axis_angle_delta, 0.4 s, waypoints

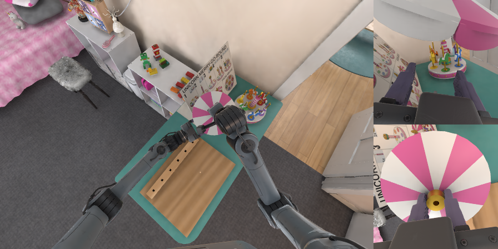R 477 -155 299, 50 -4 -87, -73 -56 -39, 29. L 499 -130 164, 45 -89 6, -83 -44 -34, 66. Base. Head -6 69. Camera 216 -6 886, 36 -4 -93, -10 -100 0

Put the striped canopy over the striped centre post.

right position: 11.1 -10.2 3.0; rotation: -0.05 -0.29 -0.96 6.2; gripper: 0.1
left position: 0.0 0.0 0.0; rotation: -0.68 -0.72 -0.10 0.1
base: 0.0 0.0 0.0
